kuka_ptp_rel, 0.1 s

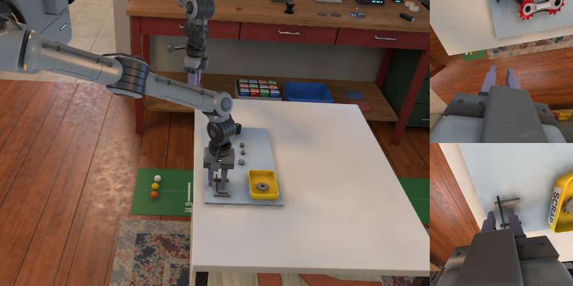R joints 71 -18 -131 21 -58 23 44, 571 -1 31, 0 0 -100, 99 15 0, 30. L joints 79 59 -91 108 -82 -9 127, 435 320 193, 0 1 -100, -19 -98 -1, 25. Torso joints 525. Base. Camera 642 -1099 984, -6 81 -59, 99 13 7

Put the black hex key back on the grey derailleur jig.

R: PTP_REL {A1 1.72, A2 2.07, A3 3.38, A4 4.07, A5 -1.45, A6 -2.93, A7 -0.06}
